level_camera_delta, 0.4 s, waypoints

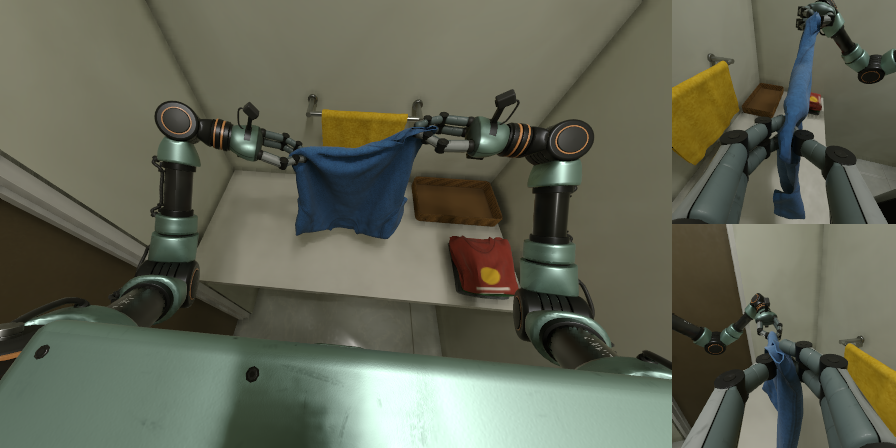R 170 275 396, -97 5 24, 24 0 97, 0, tips 0 -6 146, 12 3 147, -12 6 148. L -85 355 419, 91 41 9, 11 -1 -99, 0, tips 0 8 146, 12 -4 148, -12 -4 147. Base. Head 5 57. Camera 790, 0 84 54, 100 0 0

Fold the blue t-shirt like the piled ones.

R500500500t500532480i500476486m500473485 L500500500500500500500t500469480i500527485m500522487 B500500500
